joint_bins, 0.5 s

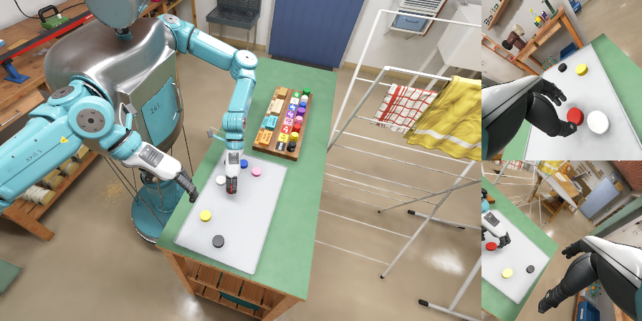R joints 111 89 -71 140 86 -87 51, 369 -330 307, 0 0 -100, 100 0 0, 96, tips 15 -12 123, 21 106 124, 4 106 125. L joints 81 10 -95 91 61 -48 22, 442 -110 57, 0 0 -100, -39 92 0, 48, tips 15 -15 125, 24 -79 125, 6 -79 126. Torso joints 302. Base. Camera 602 -576 797, -17 60 -78, 95 32 4

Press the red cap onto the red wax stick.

128 128 128 128 128 128 128 255 128 128 128 128 128 128 128 128 128 126 127 127 124 127 130 125 128 128 128 128 128 128 128 128 128 128 128 128 128 128
